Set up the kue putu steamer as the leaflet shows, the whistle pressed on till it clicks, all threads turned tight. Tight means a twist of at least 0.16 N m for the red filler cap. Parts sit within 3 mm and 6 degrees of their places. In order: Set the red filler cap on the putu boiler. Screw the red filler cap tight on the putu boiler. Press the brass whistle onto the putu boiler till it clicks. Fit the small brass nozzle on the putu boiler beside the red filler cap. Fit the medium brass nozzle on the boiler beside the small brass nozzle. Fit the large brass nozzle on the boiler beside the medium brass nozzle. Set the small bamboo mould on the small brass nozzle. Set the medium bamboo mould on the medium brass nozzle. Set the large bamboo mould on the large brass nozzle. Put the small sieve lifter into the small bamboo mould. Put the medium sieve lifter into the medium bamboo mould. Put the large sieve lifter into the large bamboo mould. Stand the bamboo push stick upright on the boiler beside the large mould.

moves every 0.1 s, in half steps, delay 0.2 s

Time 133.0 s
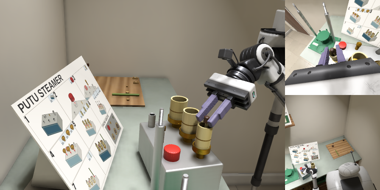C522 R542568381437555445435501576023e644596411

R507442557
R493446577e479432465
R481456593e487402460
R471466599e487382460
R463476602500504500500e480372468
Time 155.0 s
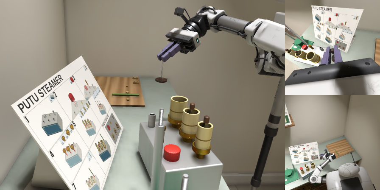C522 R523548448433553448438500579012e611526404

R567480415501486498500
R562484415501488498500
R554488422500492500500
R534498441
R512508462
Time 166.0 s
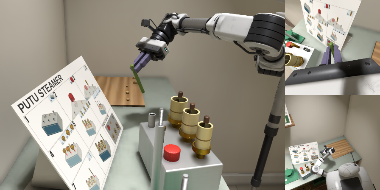C522 R499561457442558442430500571011e586518417

R527468424474478521500e528494489
R528468420473480518500e527512482
R530472417474480516500e529518477
R532476413477482515500e541512476
R532484413480486513500e550512476
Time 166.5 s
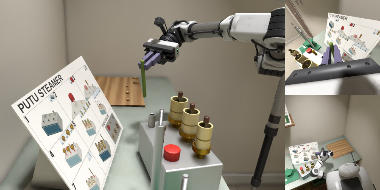C522 R506552435447531421417500556011e595518412

R525498432487490507500e542514478
R516512459e527510487
R506512483
hold
R500500500
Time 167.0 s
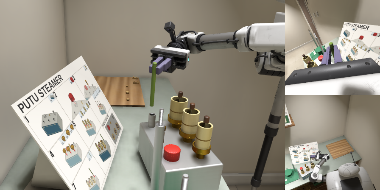C522 R513551418453517414412500548011e605520408

hold
R500502500
R501510498
R503520499
R503524499
R502524501
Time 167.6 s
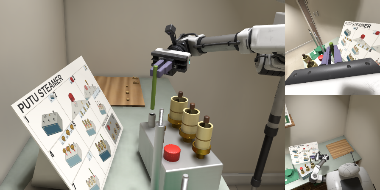C522 R513553418453518414412500548011e604521408

R500526500
R500530500
R500536500
R500538500
R500532500e490504502
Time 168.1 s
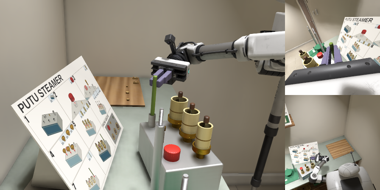C522 R514561418452518414412500548011e602525407

R500522500e492490507
hold
hold
hold
R501500498500500500511
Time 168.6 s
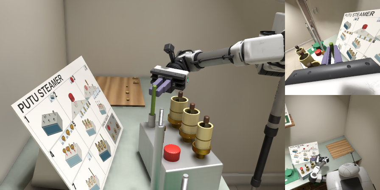C522 R514566418452518414412500548011e601525407

hold
hold
hold
hold
hold
R503492508
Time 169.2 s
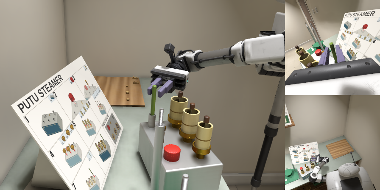C522 R514566418452518414412500548022e601525407

R509478518
R512456521500500500520
R509434518
R502418505e521474504
R491410487e527490495
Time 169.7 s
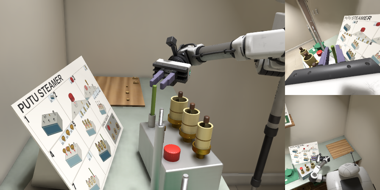C522 R516557421452518414412500548028e602521408

R488420479e525494495
R491442482
R496464491
hold
hold
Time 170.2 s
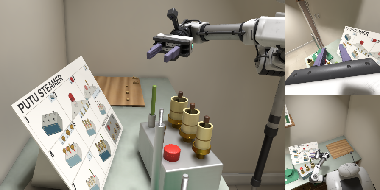C522 R514539418453518414412500548042e608518408

hold
R500500500
hold
hold
hold
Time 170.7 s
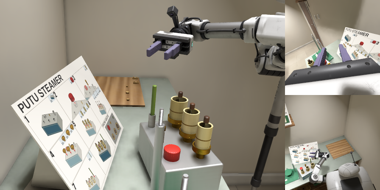C522 R514539418453518414412500548042e608518408

hold
hold
hold
hold
hold
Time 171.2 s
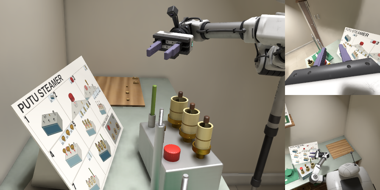C522 R514539418453518414412500548042e608518408

done
